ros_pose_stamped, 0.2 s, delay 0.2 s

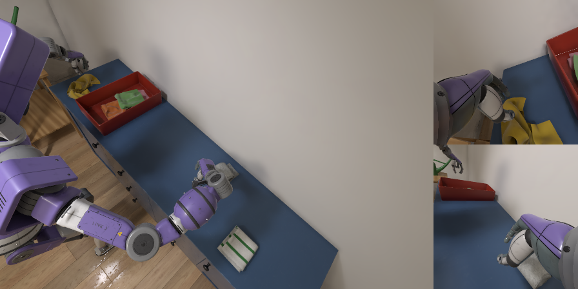R 504 -387 143, -15 28 -95, 73 68 9, 17, tips 15 24 124, 15 70 126, 6 43 74, -10 40 66. L 486 476 129, 2 1 -100, -90 -43 -2, 33, tips 15 -23 124, 24 -70 125, 6 -71 125, -10 -41 66. Base. Camera 180 -614 1000, 49 26 -83, 67 -73 16
right_pose: {position: {x: 0.5040, y: -0.3868, z: 0.1428}, orientation: {x: -0.389, y: -0.907, z: -0.102, w: 0.125}}
right_gripper: {position: 0.0174}
right_thumb: {thumb_x: 0.0151, thumb_y: 0.0242, thumb_z: 0.1243}
right_index: {index_x: 0.0149, index_y: 0.0698, index_z: 0.1256}
right_middle: {middle_x: 0.0065, middle_y: 0.0433, middle_z: 0.0742}
right_ring: {ring_x: -0.0099, ring_y: 0.0401, ring_z: 0.0659}
left_pose: {position: {x: 0.4859, y: 0.4763, z: 0.1293}, orientation: {x: -0.847, y: 0.532, z: -0.007, w: 0.009}}
left_gripper: {position: 0.0326}
left_thumb: {thumb_x: 0.0150, thumb_y: -0.0230, thumb_z: 0.1245}
left_index: {index_x: 0.0237, index_y: -0.0703, index_z: 0.1250}
left_middle: {middle_x: 0.0060, middle_y: -0.0708, middle_z: 0.1251}
left_ring: {ring_x: -0.0102, ring_y: -0.0406, ring_z: 0.0657}
base: {forward: 0.0000, left: 0.0000, turn_left: 0.000}

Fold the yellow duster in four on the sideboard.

right_pose: {position: {x: 0.5038, y: -0.3867, z: 0.1427}, orientation: {x: -0.389, y: -0.907, z: -0.102, w: 0.125}}
right_gripper: {position: 0.0170}
right_thumb: {thumb_x: 0.0147, thumb_y: 0.0237, thumb_z: 0.1243}
right_index: {index_x: 0.0146, index_y: 0.0699, index_z: 0.1255}
right_middle: {middle_x: 0.0064, middle_y: 0.0434, middle_z: 0.0743}
right_ring: {ring_x: -0.0099, ring_y: 0.0399, ring_z: 0.0657}
left_pose: {position: {x: 0.4614, y: 0.4572, z: 0.1028}, orientation: {x: -0.838, y: 0.546, z: -0.007, w: 0.006}}
left_gripper: {position: 0.0359}
left_thumb: {thumb_x: 0.0151, thumb_y: -0.0212, thumb_z: 0.1244}
left_index: {index_x: 0.0237, index_y: -0.0719, index_z: 0.1250}
left_middle: {middle_x: 0.0060, middle_y: -0.0724, middle_z: 0.1251}
left_ring: {ring_x: -0.0103, ring_y: -0.0405, ring_z: 0.0656}
base: {forward: 0.0002, left: 0.0000, turn_left: 0.000}
